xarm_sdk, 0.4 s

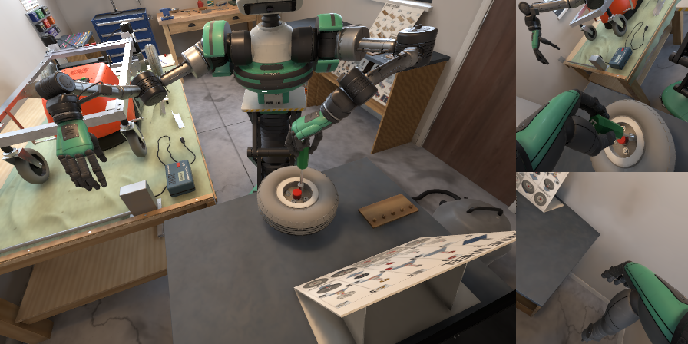R 584 -436 281, 0 0 -100, 89 46 0, 95, tips 15 -8 124, 21 102 126, 4 102 125, -12 103 122, -27 100 104. L 473 104 256, 0 0 -100, 9 100 0, 21, tips 20 -28 124, 24 -65 125, 6 -64 125, -10 -43 56, -22 -42 51. Base. Camera 1016 50 690, -72 -11 -69, -8 99 -7
right.set_servo_cartesian([583.7, -435.9, 280.9, 179.8, -0.1, 117.5])
right.set_gripper_position(843)
right.move_thumb(15.1, -8.4, 123.9)
right.move_index(20.8, 101.8, 125.5)
right.move_middle(4.1, 101.8, 125.2)
right.move_ring(-12.3, 102.7, 121.6)
right.move_little(-27.5, 100.5, 104.4)
left.set_servo_cartesian([472.8, 103.8, 255.8, -179.8, 0.1, 174.6])
left.set_gripper_position(188)
left.move_thumb(20.2, -28.1, 124.4)
left.move_index(24.2, -64.5, 125.3)
left.move_middle(5.9, -64.3, 125.1)
left.move_ring(-10.5, -42.9, 55.7)
left.move_little(-22.1, -41.5, 51.1)
base.move(0.0, 0.0, 0.0)

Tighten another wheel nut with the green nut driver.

right.set_servo_cartesian([583.7, -435.9, 281.1, 179.8, -0.1, 117.5])
right.set_gripper_position(844)
right.move_thumb(14.8, -9.4, 124.2)
right.move_index(20.9, 102.4, 124.9)
right.move_middle(4.1, 101.6, 125.2)
right.move_little(-27.8, 101.9, 103.6)
left.set_servo_cartesian([472.5, 104.2, 256.4, -179.9, 0.1, 174.0])
left.set_gripper_position(190)
left.move_thumb(19.6, -27.5, 124.4)
left.move_index(24.3, -65.5, 125.2)
left.move_middle(5.8, -65.3, 125.1)
left.move_ring(-10.7, -43.2, 55.6)
left.move_little(-21.4, -40.8, 51.3)
